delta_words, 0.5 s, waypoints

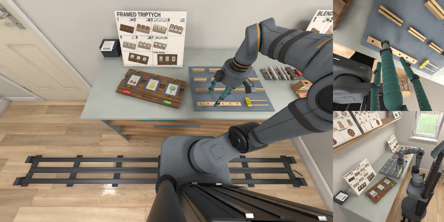R 263 482 332, -1 100 -1, 32 1 95, 77. Base. Camera 564, 0 89 46, 100 0 0

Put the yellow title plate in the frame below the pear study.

R right 206 down 10 away 9 cw 11 B500500500
